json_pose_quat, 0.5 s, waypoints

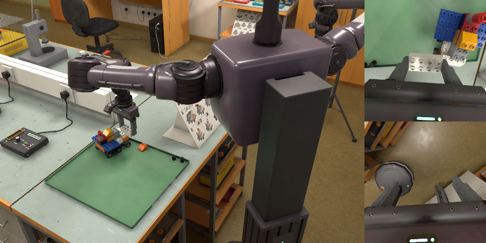R 389 -475 302, 0 0 -100, 0 -100 0, 110. L 459 356 127, 1 0 -100, 86 52 0, 62. Base. Camera -724 498 970, 78 -25 -57, -32 -95 -3
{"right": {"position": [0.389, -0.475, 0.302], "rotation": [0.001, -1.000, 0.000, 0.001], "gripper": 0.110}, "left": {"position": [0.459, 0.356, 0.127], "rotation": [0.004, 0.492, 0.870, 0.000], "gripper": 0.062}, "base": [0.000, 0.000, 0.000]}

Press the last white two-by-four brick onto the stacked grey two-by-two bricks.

{"right": {"position": [0.390, -0.475, 0.301]}, "left": {"position": [0.519, 0.409, 0.141], "rotation": [0.002, 0.536, 0.844, 0.002], "gripper": 0.052}, "base": [0.000, 0.000, -0.001]}
